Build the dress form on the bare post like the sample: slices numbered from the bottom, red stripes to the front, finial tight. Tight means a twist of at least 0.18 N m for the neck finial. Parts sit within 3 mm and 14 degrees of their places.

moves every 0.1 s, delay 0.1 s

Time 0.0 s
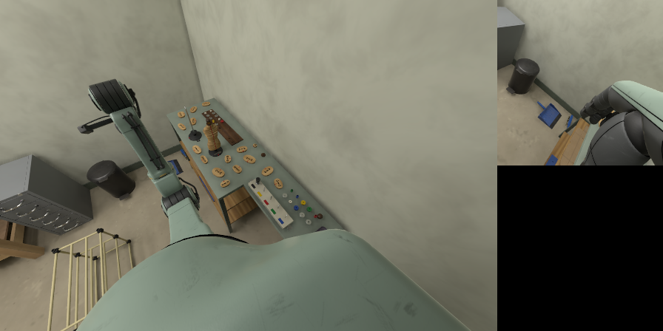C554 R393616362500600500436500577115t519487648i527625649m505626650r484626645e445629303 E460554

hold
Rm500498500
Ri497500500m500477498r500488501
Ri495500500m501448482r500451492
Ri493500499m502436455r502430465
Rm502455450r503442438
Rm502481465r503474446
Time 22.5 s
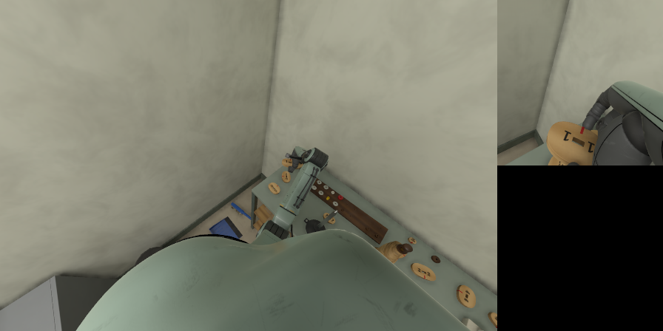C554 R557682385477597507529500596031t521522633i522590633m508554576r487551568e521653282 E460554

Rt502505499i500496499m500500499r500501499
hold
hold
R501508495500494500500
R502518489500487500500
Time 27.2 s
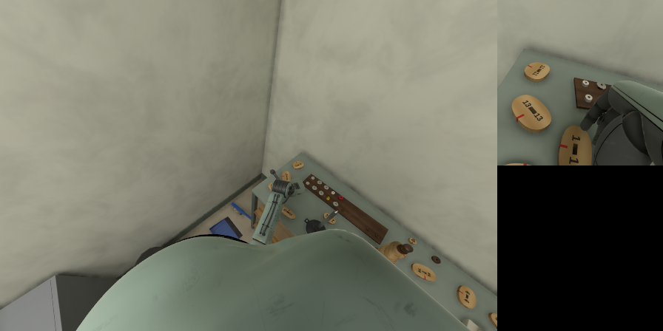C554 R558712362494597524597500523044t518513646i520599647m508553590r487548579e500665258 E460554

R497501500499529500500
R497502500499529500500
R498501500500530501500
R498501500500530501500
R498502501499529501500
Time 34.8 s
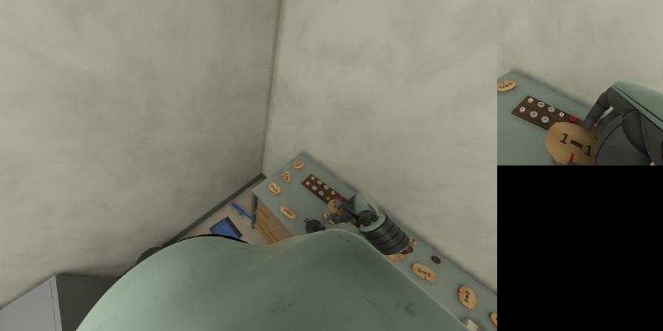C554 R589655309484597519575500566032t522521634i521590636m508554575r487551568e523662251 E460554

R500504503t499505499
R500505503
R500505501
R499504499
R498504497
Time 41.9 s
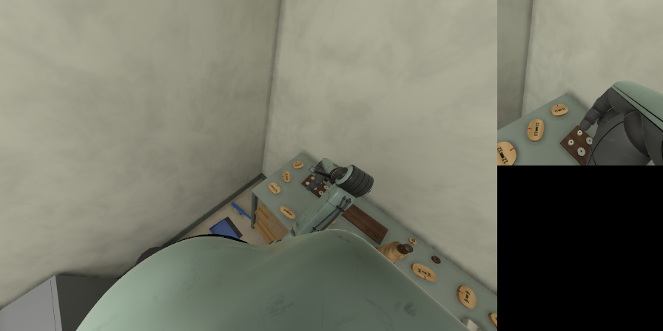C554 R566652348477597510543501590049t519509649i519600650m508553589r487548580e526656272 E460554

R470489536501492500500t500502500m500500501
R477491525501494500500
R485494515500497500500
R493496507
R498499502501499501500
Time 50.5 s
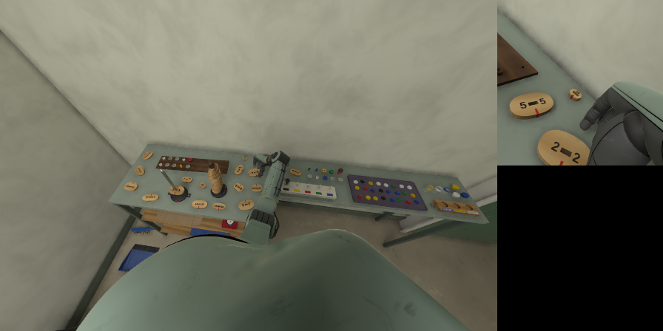C554 R512714397479598493470500595045t519512649i519600650m508553589r487548579e511651292 E460554

R498515499502500500500m500500501r500500501
R500513500m500500501
R500509499
hold
R499509498t498501500
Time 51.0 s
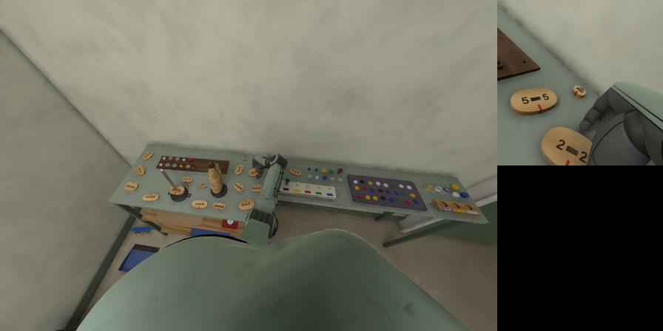C554 R511718398479598495470499595046t521511649i519600650m508553590r487548580e511650294 E460554

R499509498501500501500t498502500i500501500
hold
Ri500498500
R499508498t498505500i500494500
R499507499t498509500i500491500
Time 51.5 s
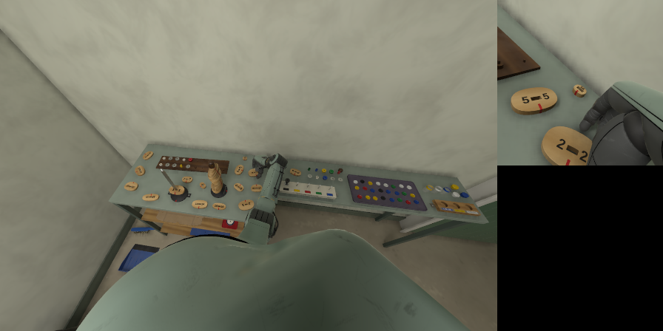C554 R512718398479598494470499596045t521511649i519599650m508553590r487548580e511650293 E460554

Rt498512500i500490500
Rt498513500i500495500
Ri500494500
Rt498513500i500495500
hold
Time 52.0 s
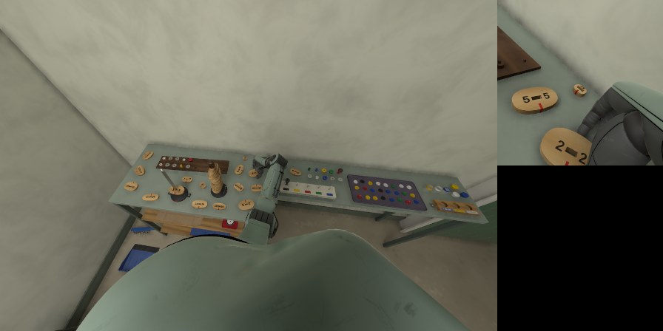C554 R512718398479598494470500596038t521514649i519588650m508553590r487548580e511650294 E460554

Rt498502500i500498500
R498506500t499506499i501495499m500500498r500500498
Rt499509499i501492499m500499496r500500496
R499504500i501493499
R499503499t499511499m500500496r500500496
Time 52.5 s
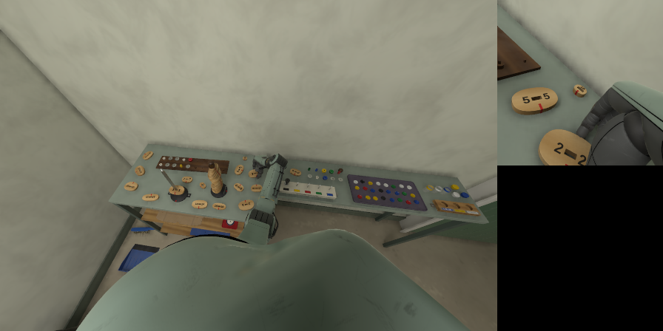C554 R511718397479598494470499595036t521512649i520584650m508552586r487548577e511651293 E460554

R499502500m500500496r500500497
R499501500t500511499m500500496r500500497
R499499500500500500500i500494499m500500496r500501497
R500497500499500500500
R500494501t501509500m500500497r500501497
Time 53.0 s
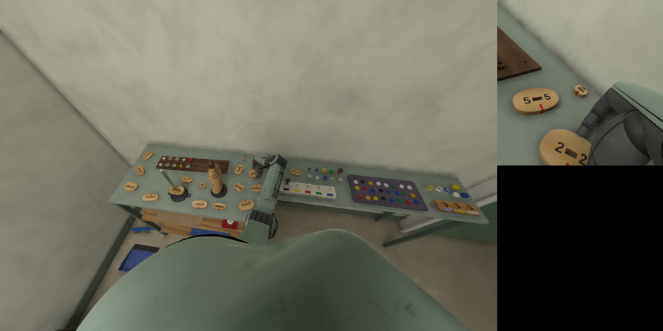C554 R511717397479598494470500595035t520515648i519586650m508552580r487549572e510651292 E460554

R500493500
R500494499i501492499m500501497r500501497
R500495500
R500497500
hold
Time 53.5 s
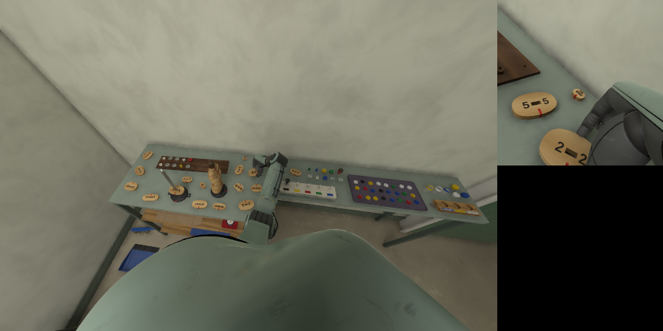C554 R511714397479598494470500595035t520515649i519586650m508553577r487551568e510651292 E460554

hold
hold
R494492500
R486483500500501500500
R475475500500503500500
R465469501499505500500
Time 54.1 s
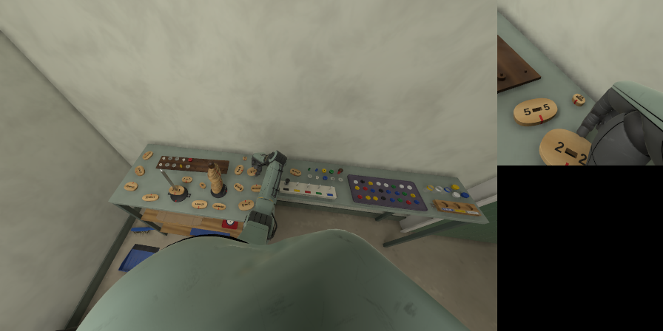C554 R507710397479598494472500596035t520515649i519586650m508553577r487551568e507653289 E460554

R457464501499505500500
R453462500500505500500
R451462499500505500500
R450463499500505500500
R450462498500505500500
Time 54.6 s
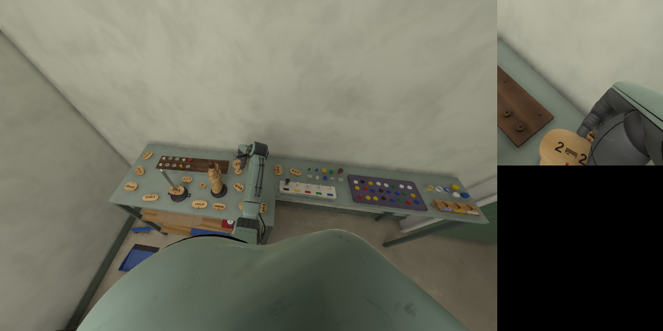C554 R482690397479598496482500598035t520515649i519586650m508553577r487551568e496655287 E460554

R450462496500505501500
R450463494499505501500
R450464492499505500500
R450464488500505500500
R450465484500505501500
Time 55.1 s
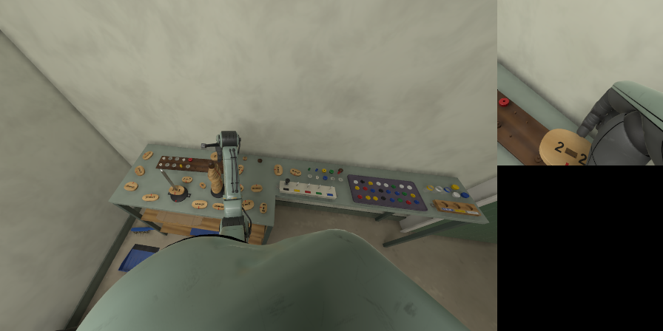C554 R455669393479598498492500600035t521515649i519586650m508553577r487551568e484654289 E460554

R451466480500505500500
R451468477499505500500
R451472473499505500500
R451476469500505500500t502509499m500501500r500501500
R451482466500505500500
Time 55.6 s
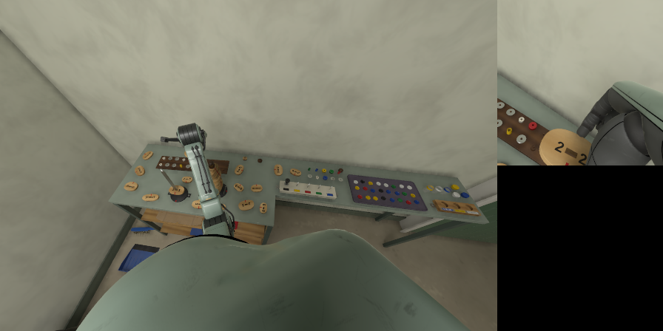C554 R428652381479598501503499600035t521515649i519586650m508553577r487551568e469651288 E460554

R452488463499505500500
R454496463499505500500
R458503466499505500500
R469506474499503500500
R481505483500501501500
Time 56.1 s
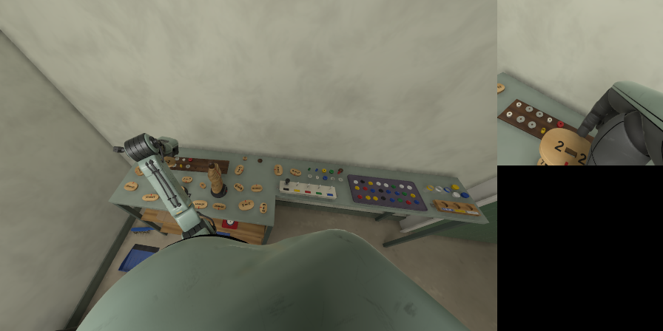C554 R404649361479598503513500599036t522515649i519587650m508554577r487551568e457651280 E460554

R492503492500501501500
R498501498t499508499
R500500500499499500500
hold
hold
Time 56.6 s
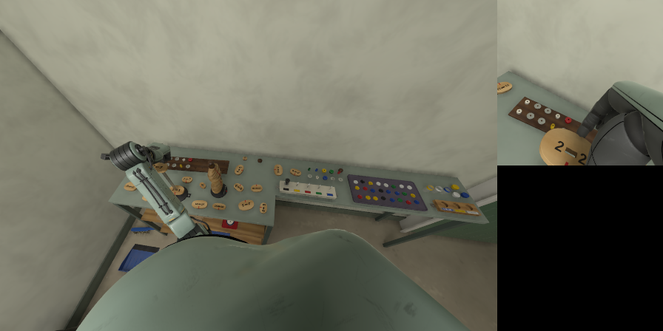C554 R400650358478598503513500599036t521515648i519586650m508554577r487551568e456652279 E460554

R500502504
R500504507
R500504505
R500504502
R500505500
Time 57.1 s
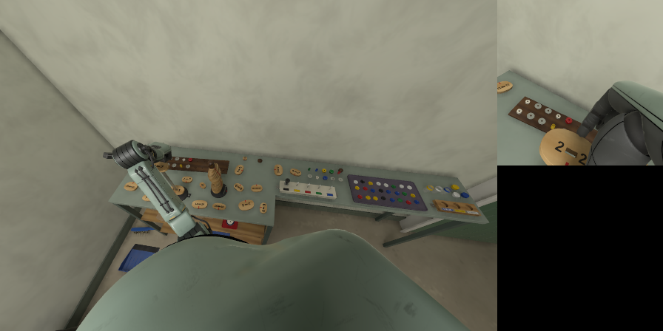C554 R400651360478598502513500599036t521515648i519586650m508554577r487551568e457652279 E460554

R500505499
R500504498
R500503497
R500504498
R501507499
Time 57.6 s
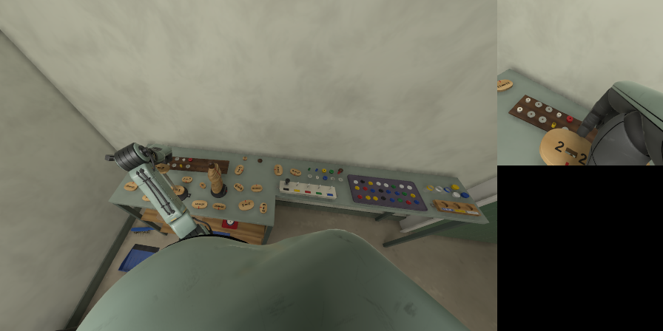C554 R400654359478598503513500599035t521516648i519587650m508554577r487551568e458653278 E460554

R501509499
R502509499
R502506501
R501504503
R500505502
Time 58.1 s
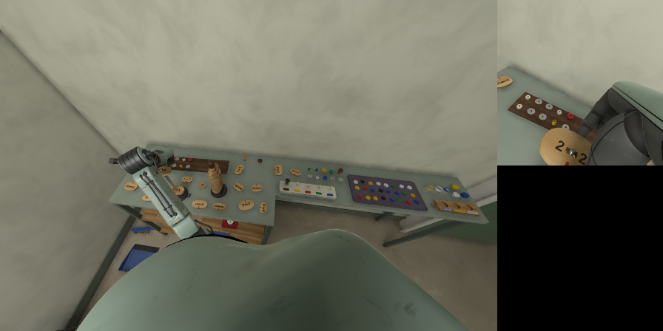C554 R401657360478598503513500599036t521515648i519587650m508554577r487551568e460654277 E460554

R500509500
R500517499501500502500
R501526499501500503500
R501536499501499503500
R501544499
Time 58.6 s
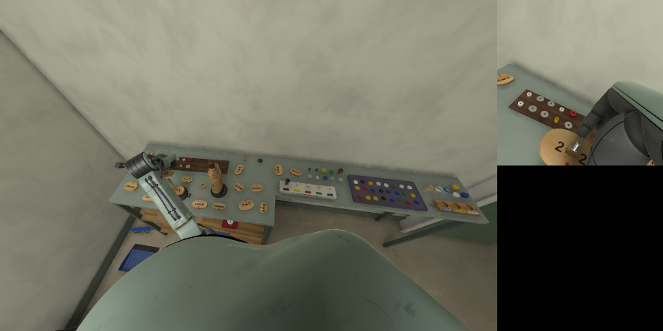C554 R401667360476597503513500599036t521515648i519586650m508554577r487551568e465658271 E460554

R501550500500500501500
R500552500
R500550500
R500545499
R500533499
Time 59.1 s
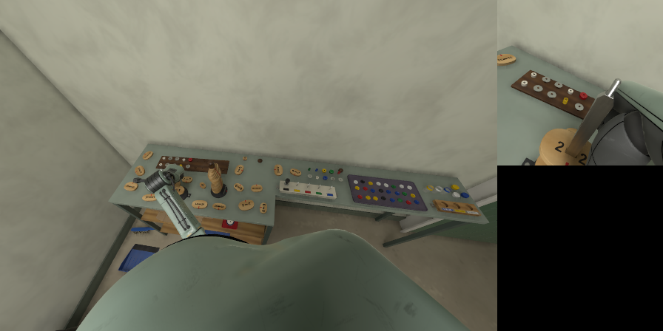C554 R401694360475597503512500599036t521515648i519586650m508554577r487551568e471661264 E460554

R500521500
R500514500
R500510500
R500506500
R500501500
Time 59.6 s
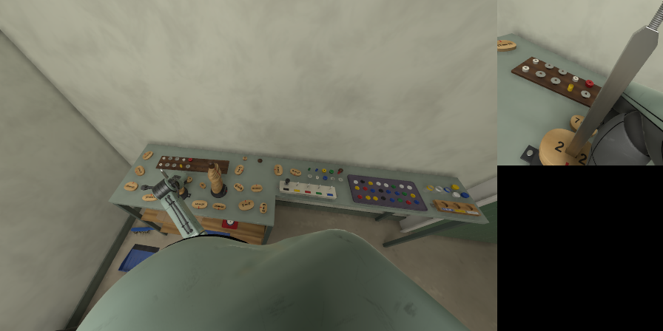C554 R401704360474597503512500599036t521515648i519586650m508554577r487551568e472662263 E460554

hold
hold
Rt500506500i500493499
Rt500502500i500498500
Rt500499500i500501500
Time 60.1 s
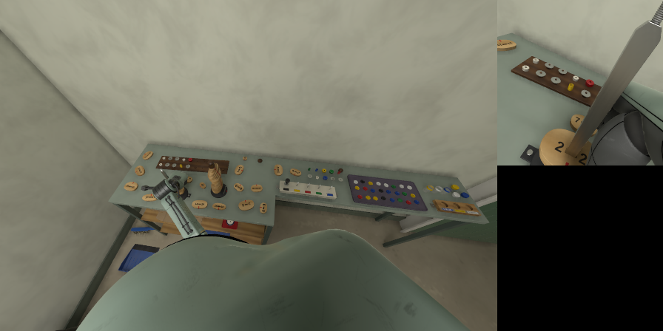C554 R401704360474597503513500599036t521515648i519586650m508554577r487551568e472662263 E460554

R500499500
R503493499t500499500i500501500
R508487497500501500500t500499500i500501500
R516489489500506499500t500497500i500504500m500499502r500499502
R524495479500511499500t499495500i500510499m500499506r500498506
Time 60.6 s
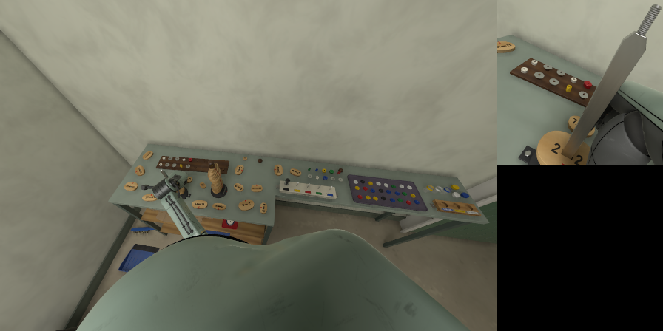C554 R403701358475597504514500599039t521513648i519588651m508554577r487551568e474663261 E460554

R532502469499517498500t499492500i500512499m500500507r500497508
R539507463499522497500t499491500i500513499m500500507r500498507
R545507463499524497500t499490500i500511500m500500506r500499505
R550506467499524498500t499490500i500511500m500499505r500500503
R554505475498523498500t500489500i500510500
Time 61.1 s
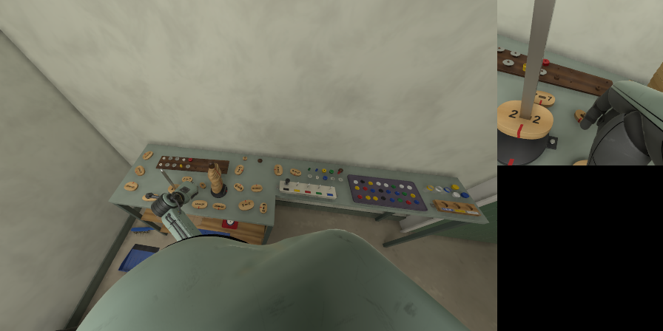C554 R424702341480597511549500587060t519500648i519607650m508553587r487548578e486667247 E460554

R557505483498523498500t500491500i500509500
R558504490498521498500t500495500
R559505495498520498500t500500501
R560506499499519498500
R560507501499518498500t500503500
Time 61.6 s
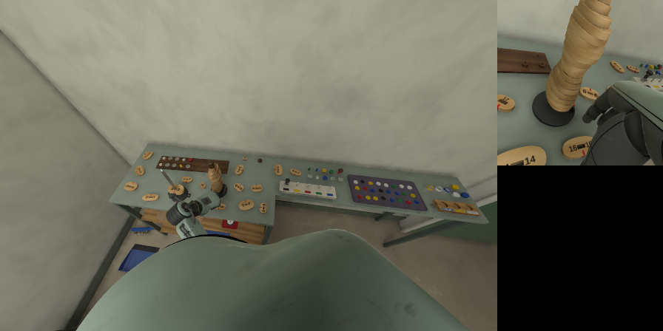C554 R456705335487598515579501561075t519490648i519617650m508552589r487548579e495667238 E460554

R560508502499518498500t500503500
R559508503499518499500t500503500
R556508504499516499500t501501500
R551508504499515498500t500500499
R538507503500511498500
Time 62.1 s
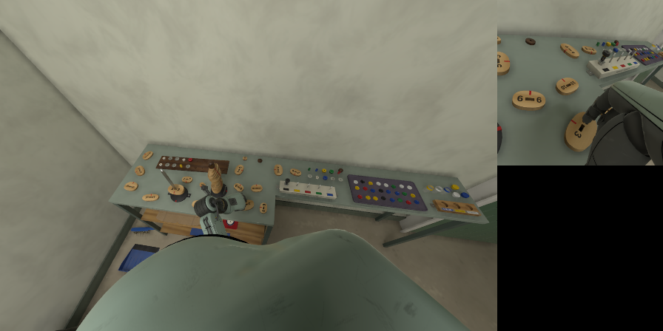C554 R487709336493599516594502534071t520495649i519617650m508552589r487548579e495667234 E460554

R525505503500507498500
R513503502500504499500
hold
hold
R500499500500500499500
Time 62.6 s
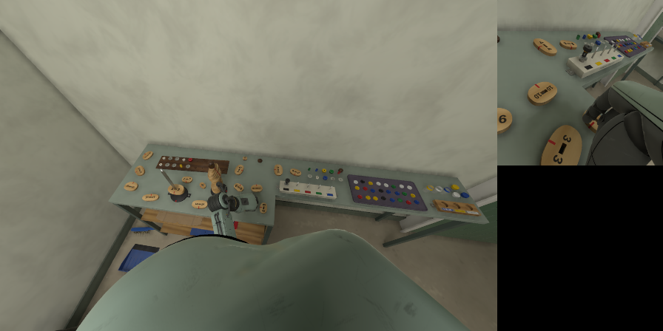C554 R497711337495599516597501525071t519495648i519617650m508552589r487548579e495667235 E460554

R500500501t500502500i500498500
R501504504
R501509507
R501515507500500499500
R501519506
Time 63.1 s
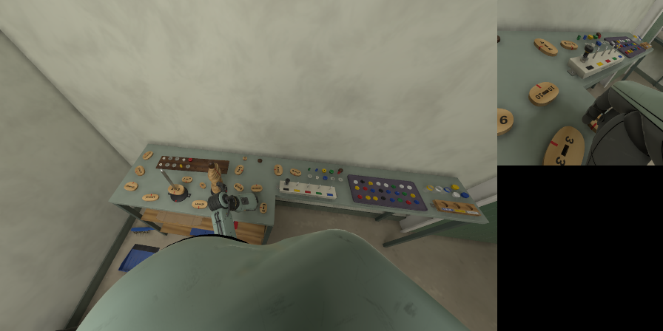C554 R497713340496599516597500525068t520496648i519615650m508552589r487548579e494667237 E460554

R501516503501501498500
R500511501
R499507499t500500501
Rt501500501
Rt501500501
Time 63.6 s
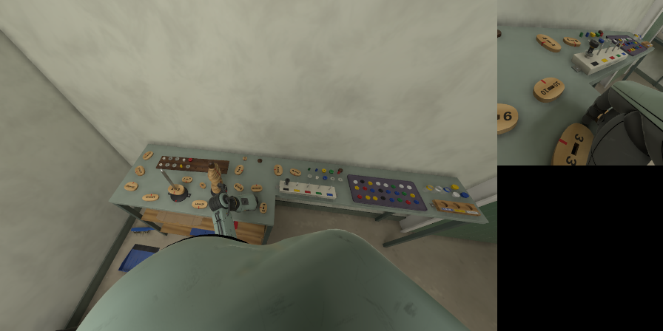C554 R497718341497599517597499525068t519497648i519615650m508552589r487548579e493667238 E460554

hold
Rt501501500i500498500
Rt501504500i501494500
R500507500500500497500t500508500i500491500
Rt500511500i500490500
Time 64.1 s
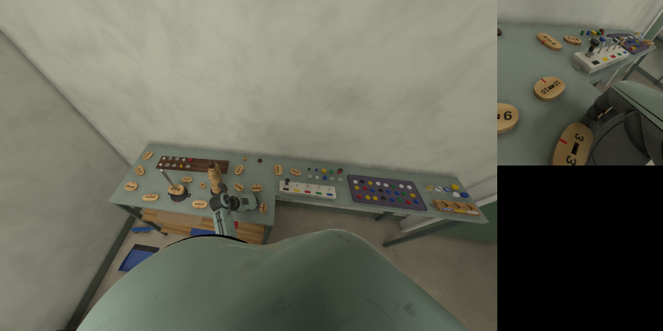C554 R497718341496599516597500525065t519497649i520612650m508552589r487548579e494667238 E460554

Rt501513500i500493500
R500506499t501514501i500493501
Rt501507501i500497501
Rt501508501i501493500m500500499r500500499
Rt501510501i501491500m500500496r500500496
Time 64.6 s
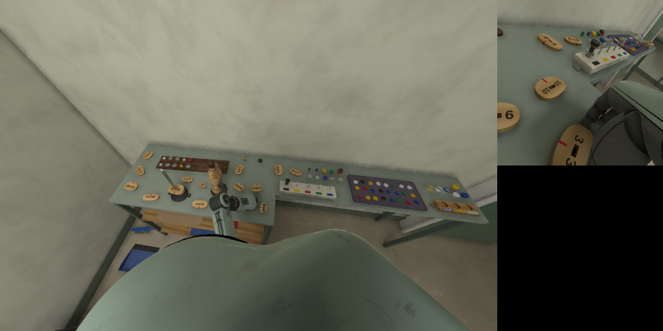C554 R497718341496599516597499525060t519500648i519605650m508552589r487548579e494667238 E460554

R501506499
R501505499t501511501i500493500m500500496r500500496
R500504499m500500496r500500497
R500503499m500500496r500500497
R500502500t500511501m500500496r500501497
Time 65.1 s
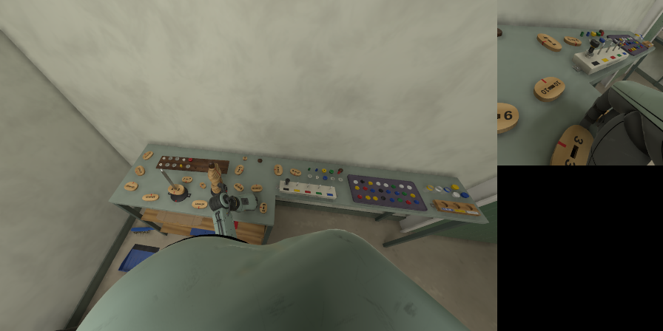C554 R497718341497599516597499525058t519500648i519603650m508552583r487548573e494667237 E460554

R500501500
R501499500500500499500m500500497r500501497
R501496500500500501500
R501494500i501492500m500501498r500501498
R500494499
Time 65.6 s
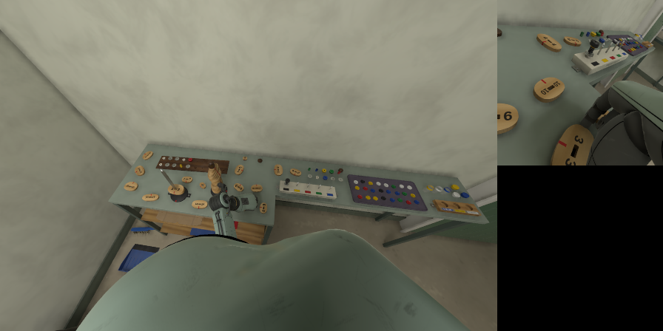C554 R497717341496599516597500525057t519501648i519604650m508553578r487550569e494667237 E460554

R500495499
R500495500
R500496501
hold
R500500500
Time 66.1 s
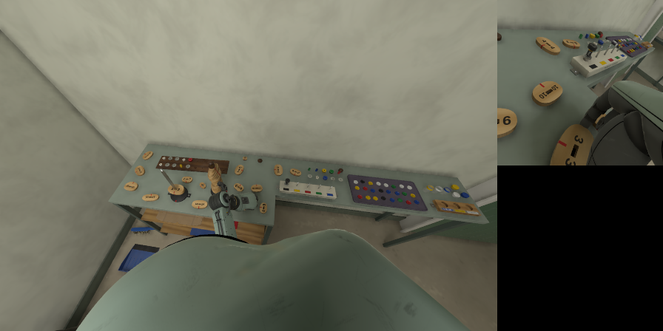C554 R497715341496599516597500525058t519501648i520604650m508553577r487550569e494667237 E460554

hold
R499499499
R494493498500497500500
R488486496500493500500
R477479492500487500500
R466474490500481500500
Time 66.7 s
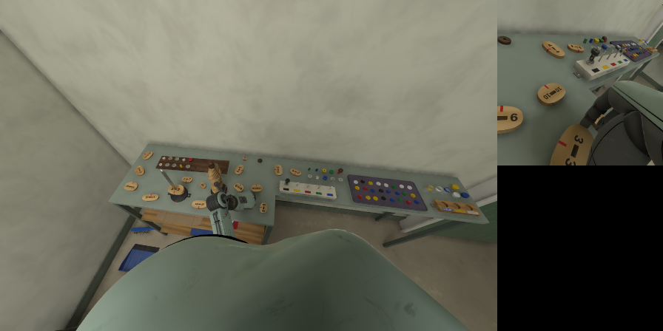C554 R492709339495599516594500535058t519501648i520604650m508553577r487550569e495667234 E460554

R458470489500476500500
R453467489499472500500
R451466490499469501500
R451465492500468501500
R452464495500468501500
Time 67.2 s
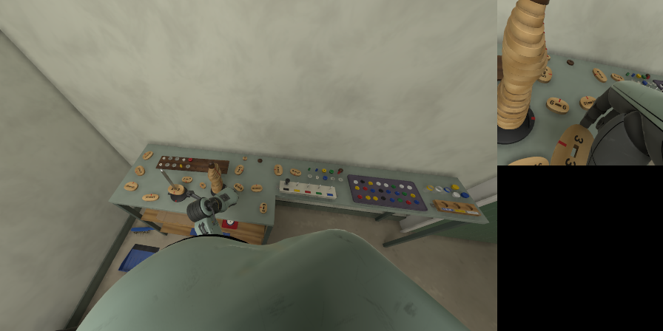C554 R466691333488599511563499578058t519501648i520604650m508553577r487550569e498667231 E460554

R454463499499467501500
R456463504499466501500
R458464507500466501500
R460464511500466501500
R462463514499466501500
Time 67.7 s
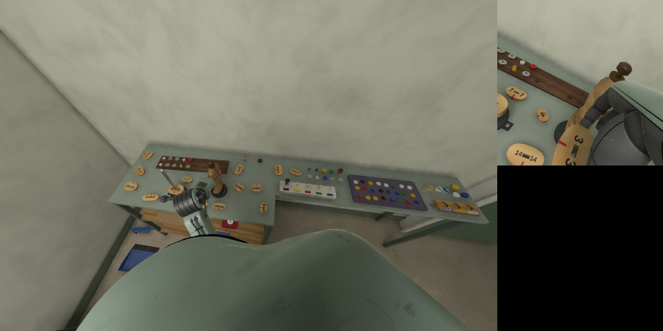C554 R442671334485599501505499600058t519501648i520604650m508553577r487550569e490667244 E460554

R465464517499467501500
R466466520500467501500
R467468523500466501500
R467471524500466501500
R467476524500467501500
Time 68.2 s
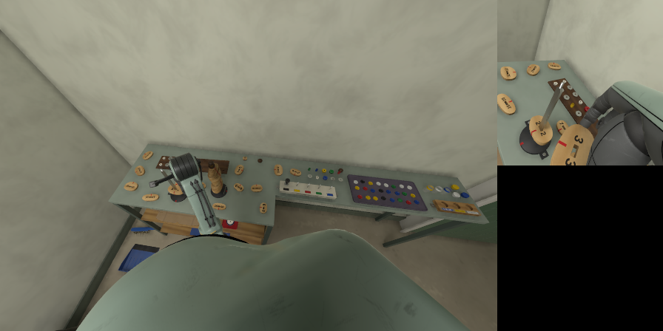C554 R424654344487599491445500584058t519501648i520604650m508553577r487550569e477660273 E460554

R467481523500467501500
R467487523499467501500
R467492522499467501500
R468498520500469501500
R470503517500472501500
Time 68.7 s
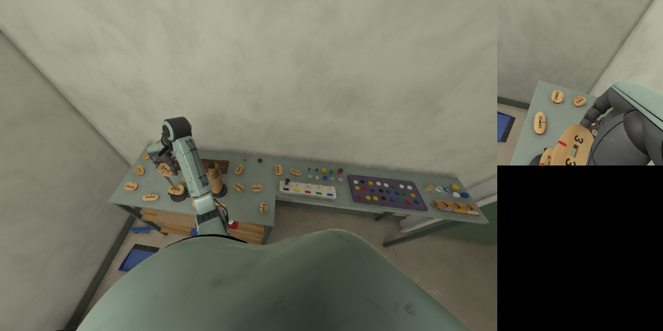C554 R406648355495599484407501536058t519501648i520604650m508553577r487550569e467645297 E460554

R476505512500479501500
R484505508500486502500
R492503504501493501500
R498500502501498501500
hold
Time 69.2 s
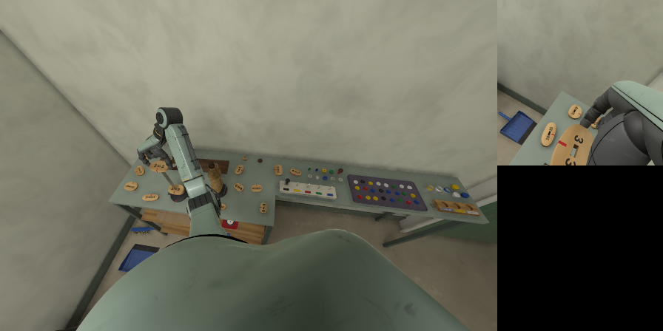C554 R398650359498599484401500513058t519501648i520604650m508553577r487550569e462639303 E460554

hold
R499504499
R498508499500501500500
R498509499
R499507500
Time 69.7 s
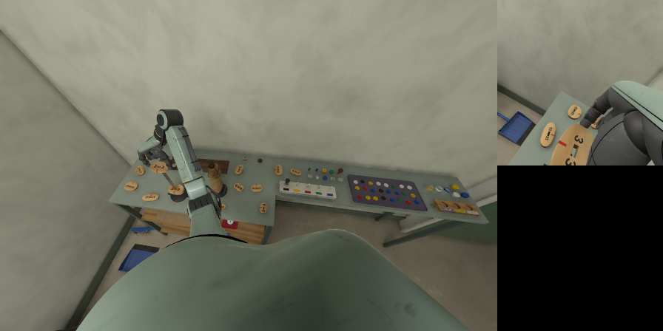C554 R398653359498599484401500514058t519501648i520604650m508553577r487550569e463640302 E460554

R500504501
R501502502
R501504501
R500507500
R500508500
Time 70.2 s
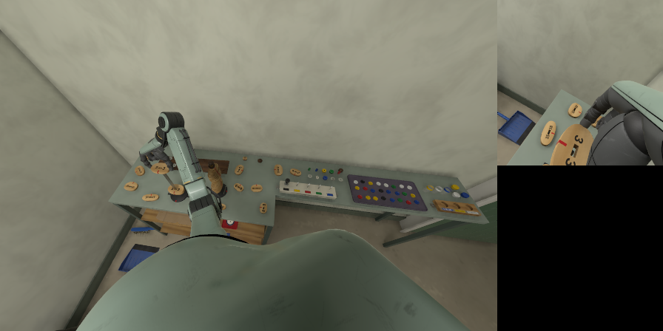C554 R398656359498599484401500514058t519501648i520604650m508553577r487550569e463641301 E460554

R500508500
R500506499
R500504498
R499505499
R500509500
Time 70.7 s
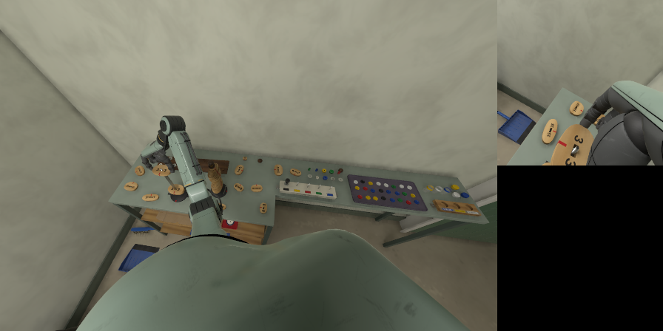C554 R398659359498599484401500514058t519501648i520604650m508553577r487550569e464642300 E460554

R500517501497500500500
R500526502495500501500
R500536502496500501500
R501544501498500500500
R501549500
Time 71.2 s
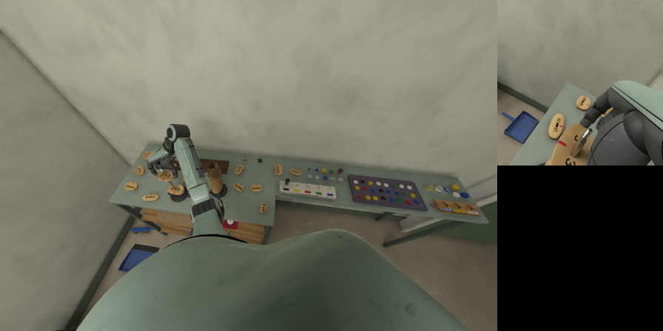C554 R398675359497597478401500514058t519501648i520604650m508553577r487550569e465644298 E460554

R500551500
R500546500
R500538500
R500527500
R500517500
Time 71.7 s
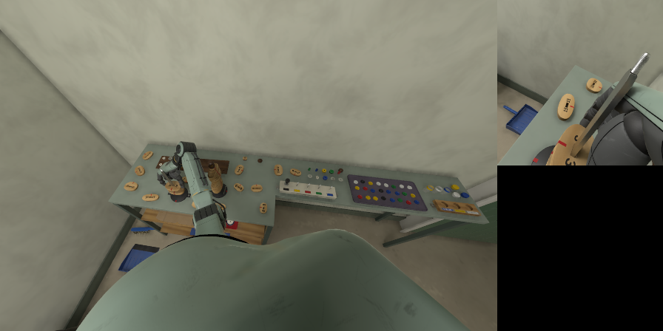C554 R398698359497597477401501514058t519501648i520604650m508553577r487550569e467646295 E460554

R500511500
R500509500
hold
R500501500
hold
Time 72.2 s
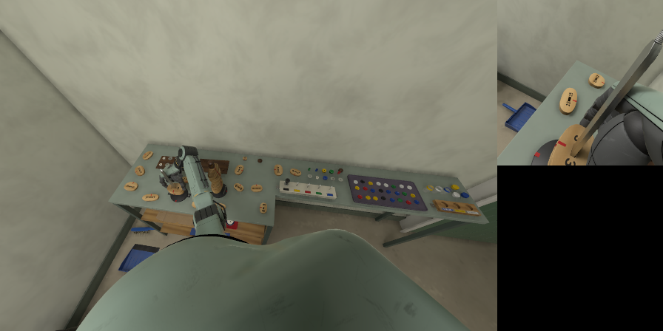C554 R398702359497598478401500514058t519501648i520603650m508553577r487550569e467647295 E460554

hold
Rt501509500i500492500m500500499r500501500
Rt501507501i499496501m500501500
Rt501500501i500502501m500500503r500500501
Rt501496501i500514500m500499508r500498505
Rt501491500i501516499m500498509r500499506
Rt500488499m500499509r500499507
